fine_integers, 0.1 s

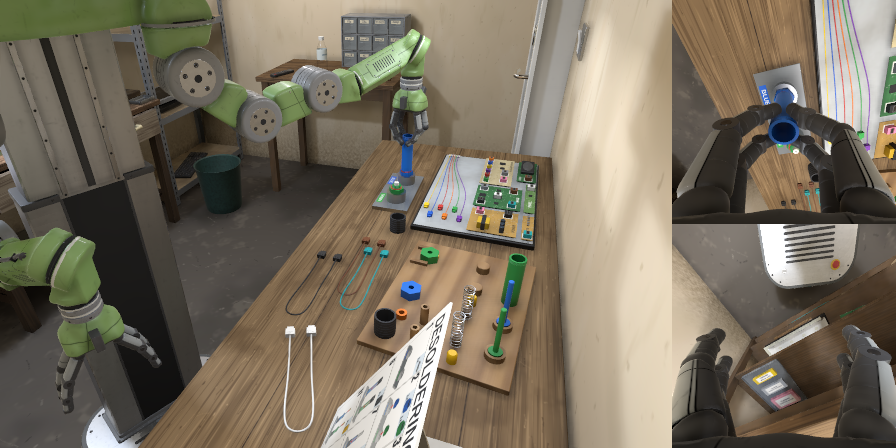R 272 -145 795, 0 0 -100, 9 100 0, 126, tips 18 -74 147, 18 74 147, -18 74 147, -18 -74 147. L 181 789 948, 0 0 -100, 98 19 0, 4, tips 19 9 145, 18 -11 145, -18 -10 145, -18 9 145. Base. Camera 959 -232 1427, -63 58 -51, 69 72 -3
27170,-14536,79453,1349,31386,50,12610,1842,-7383,14668,1842,7365,14673,-1842,7366,14673,-1842,-7365,14673,18081,78871,94787,-19946,-24230,2,396,1892,936,14531,1842,-1060,14541,-1842,-995,14522,-1842,925,14550,0,0,0

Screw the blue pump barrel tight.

27158,-14542,79458,1349,31390,67,12610,1842,-7381,14669,1842,7362,14675,-1842,7362,14675,-1842,-7362,14675,18033,78854,94808,-23943,-20297,8,0,1811,283,14227,1942,139,13941,-1742,5,14022,-1742,-175,14049,-14,7,-1
